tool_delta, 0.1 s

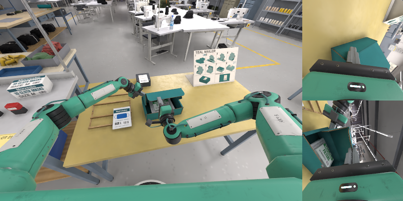R 44 435 418, -22 1 97, 0 -100 1, 2. L -38 566 585, 74 66 12, 65 -75 12, 0. Base. Camera 635, 0 73 69, 100 0 0

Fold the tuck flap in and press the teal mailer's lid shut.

R500504505499500500498 L499500500500500500500 B500500500
